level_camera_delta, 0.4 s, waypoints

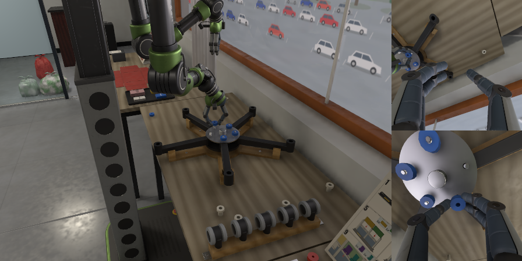R 69 629 1154, 0 100 2, -100 0 0, 19, tips 0 -18 145, 12 17 146, -12 19 147. L 88 378 1428, 0 100 0, 30 0 96, 36, tips 0 27 146, 12 -26 146, -12 -26 147. Base. Camera 740, -2 50 86, 100 3 0

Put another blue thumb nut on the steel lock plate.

R500516500500500500486t500512496i500491497m500488496 L501500499500500500501t500501500i500500500m500500500 B500500500
